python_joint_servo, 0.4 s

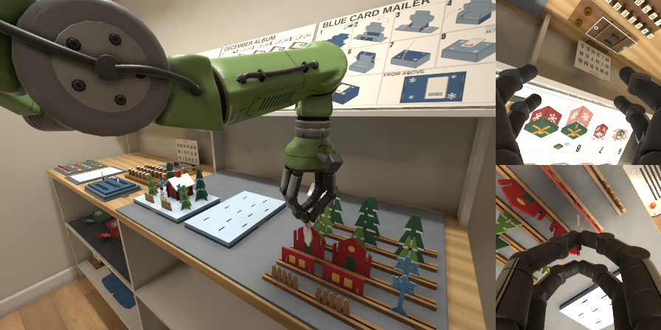R joints 13 -21 70 49 140 124 -16, 468 -275 133, -1 5 -100, -76 65 4, 0, tips 19 -4 145, 18 8 145, -18 5 145, -18 -4 145. L joints 23 13 28 95 40 -118 -39, 609 423 345, 59 26 -77, -52 84 -12, 85, tips 18 50 147, 18 -51 146, -18 -51 146, -18 51 146. Torso joints 827. Base. Camera 85 -446 348, 75 61 -27, 62 -78 -5
right.servo_j([0.230, -0.366, 1.227, 0.863, 2.437, 2.166, -0.272])
right.gripper.move(0.000)
right.move_thumb(0.019, -0.004, 0.145)
right.move_index(0.018, 0.008, 0.145)
right.move_middle(-0.018, 0.005, 0.145)
right.move_ring(-0.018, -0.004, 0.145)
left.servo_j([0.403, 0.221, 0.492, 1.658, 0.692, -2.065, -0.681])
left.gripper.move(0.085)
left.move_thumb(0.018, 0.050, 0.147)
left.move_index(0.018, -0.051, 0.146)
left.move_middle(-0.018, -0.051, 0.146)
left.move_ring(-0.018, 0.051, 0.146)
torso.move(0.827)
base.move(0.000, 0.000, 0.000)

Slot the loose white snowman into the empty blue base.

right.servo_j([0.056, -0.210, 1.106, 0.839, 2.476, 2.163, 0.226])
right.move_thumb(0.019, 0.024, 0.125)
right.move_index(0.018, -0.033, 0.113)
right.move_middle(-0.018, -0.035, 0.112)
right.move_ring(-0.018, 0.035, 0.112)
left.servo_j([0.403, 0.216, 0.509, 1.649, 0.696, -2.069, -0.680])
torso.move(0.825)
